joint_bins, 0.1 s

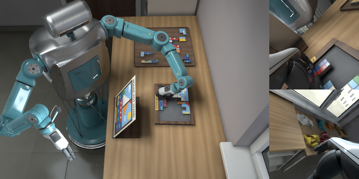R joints 47 56 -13 124 56 -101 36, 474 -329 230, 0 0 -100, 100 0 0, 96, tips 15 -12 123, 21 106 124, 4 106 125. L joints 82 42 -93 58 -62 91 59, 485 313 19, 1 3 -100, 69 72 3, 9, tips 18 -30 107, 18 -63 108, 6 -44 63. Torso joints 290. Base. Camera 1015 -354 1299, -45 36 -82, 65 76 -2

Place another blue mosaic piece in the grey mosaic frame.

128 128 128 128 128 128 128 255 128 128 128 128 128 128 128 128 128 128 128 128 128 128 128 128 21 128 130 129 128 126 129 128 128 128 128 128 128 128
